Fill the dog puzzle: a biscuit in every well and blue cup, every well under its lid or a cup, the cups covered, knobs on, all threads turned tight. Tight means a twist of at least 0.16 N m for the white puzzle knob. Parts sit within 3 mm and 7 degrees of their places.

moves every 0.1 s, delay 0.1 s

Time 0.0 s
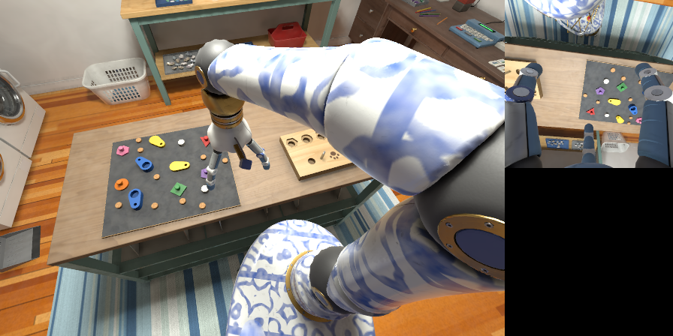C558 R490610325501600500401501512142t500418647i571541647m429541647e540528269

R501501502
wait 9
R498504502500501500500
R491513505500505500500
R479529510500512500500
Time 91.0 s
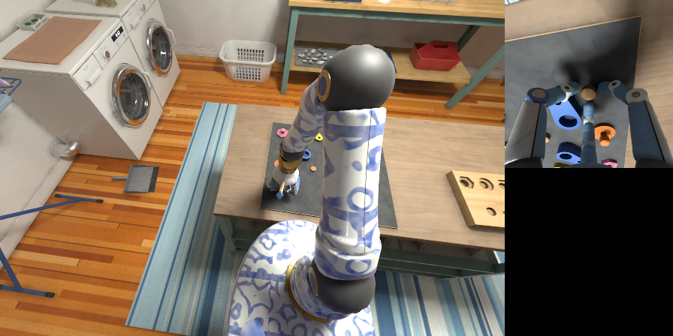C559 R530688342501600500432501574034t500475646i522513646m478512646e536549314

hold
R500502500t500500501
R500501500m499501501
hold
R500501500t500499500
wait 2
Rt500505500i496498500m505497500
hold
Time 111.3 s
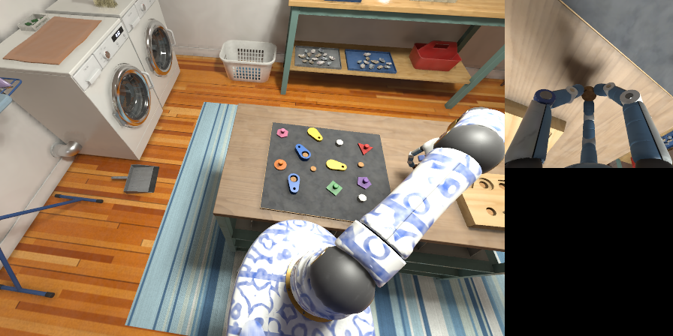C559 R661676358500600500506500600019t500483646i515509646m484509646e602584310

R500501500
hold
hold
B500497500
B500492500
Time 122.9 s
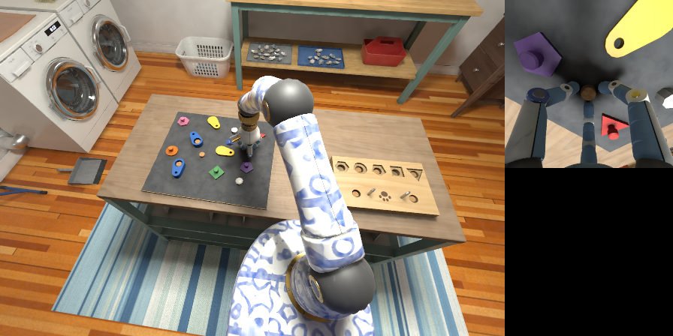C559 R498688387500600500491500600035t500475646i522513647m478513647e517573329

Rt500505500i496497500m505497500
Ri496497500m505497500
Rt500505500i495497500m505497500
Rt500505500i495498500m505497500
Rt500505500i495497500m505497500
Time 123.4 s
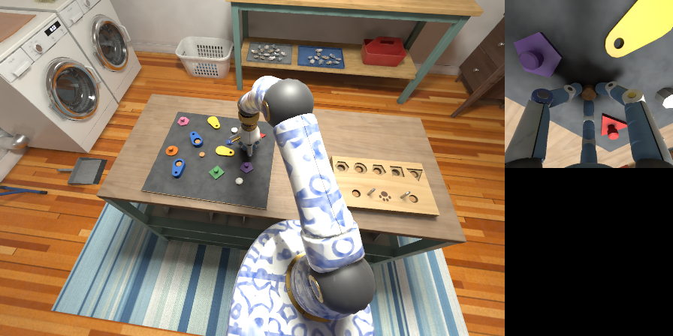C559 R498688387500600500491500600023t500481647i517509647m483510647e517573329

Rt500501500i498499499m503499499
Rt500504498i494496496m507496496
Rt500507496i491494494m510494494
Ri491495495m509495495
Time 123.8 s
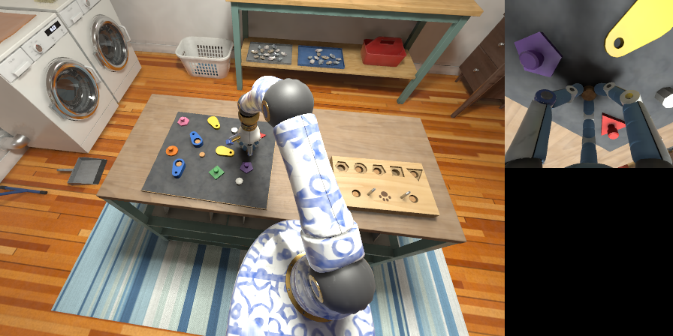C559 R498688387500600500491500600020t500482647i516509647m484509647e517573329

hold
Ri492496496
hold
R501499500
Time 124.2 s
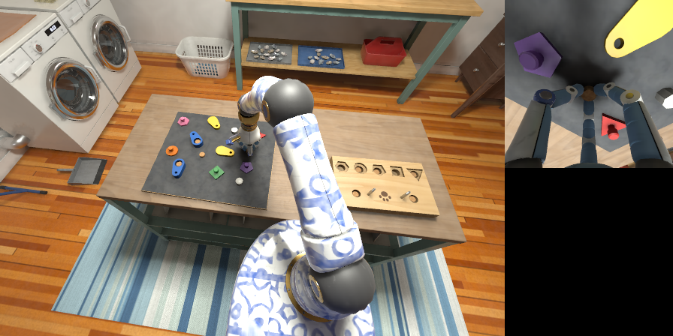C559 R498688387500600500491500600019t500482646i515509646m485509647e517573329

R503491499
R508483498
R523481496
R539483493
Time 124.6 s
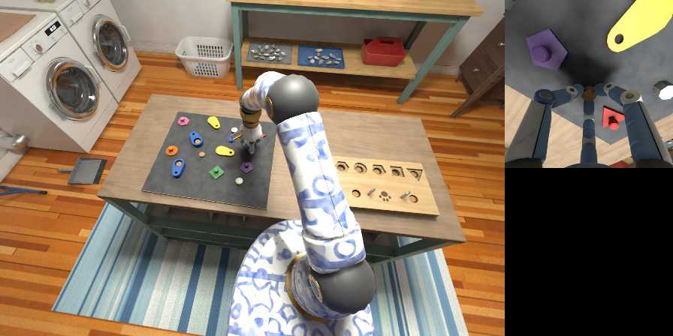C559 R503682386500600500491500600019t500482646i515509646m485509647e521567326

R549488491
R553493490500499500500
R554496490
R554497490
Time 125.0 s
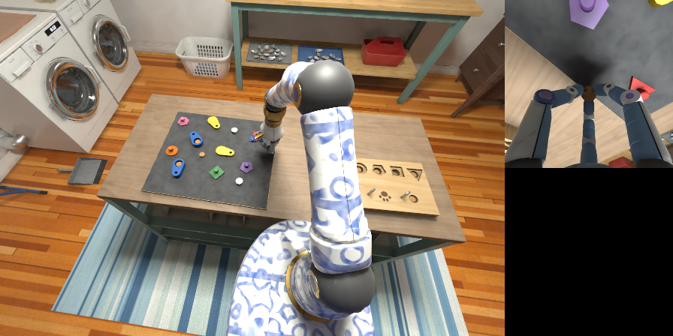C559 R525677382500600501490499600019t500482646i515509646m485509647e533559323

R554498490
R554499490499499499500
R555499489
R554500489
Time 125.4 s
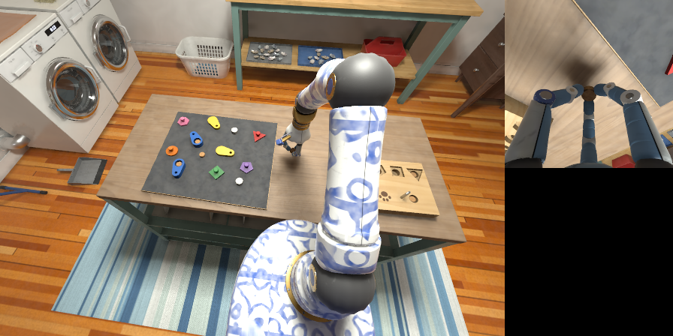C559 R549676377500600500489500599019t500482646i515509646m485509647e546556321

R554500490
R554500490
R554500489500499500500
R554500489
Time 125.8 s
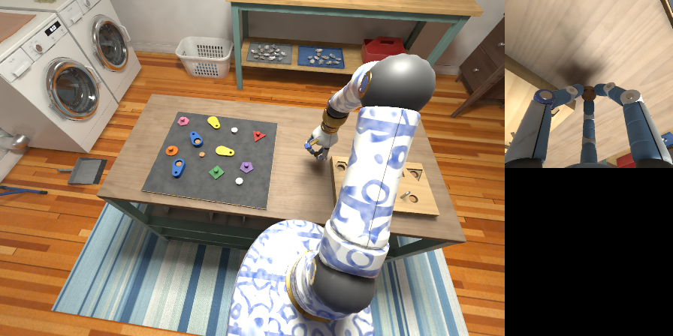C559 R572676373499600500488500599019t500482646i515509646m485509647e559555318

R554501490500500499500
R555501490
R555500490500499499500
R554501489
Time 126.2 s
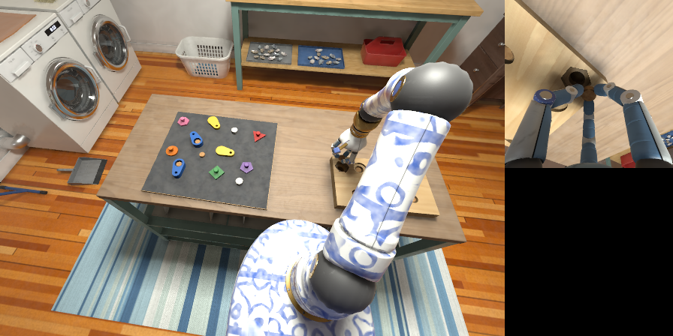C559 R596675369500600500488500599019t500482646i515509646m485509647e571557315

R554501489
R553501489
R554501489
R554501489500499499500
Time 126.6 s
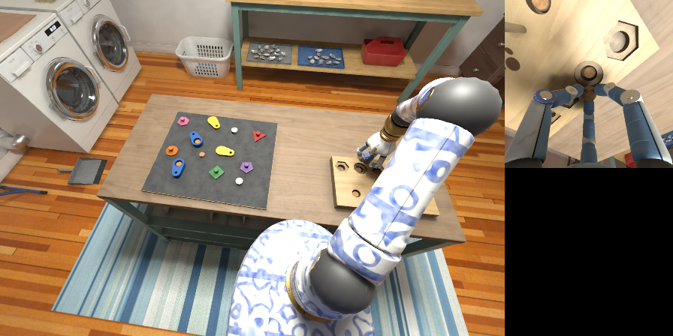C559 R616675364500600500487500599019t500482646i515509646m485509647e580561313

R554500489
R551501490
R543501491
R532501493
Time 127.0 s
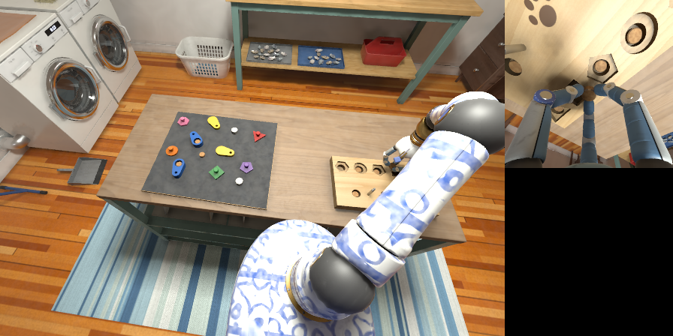C559 R639675360500600499486501599019t500482646i515509646m485509647e591568311

R517501496
R505501499
hold
hold
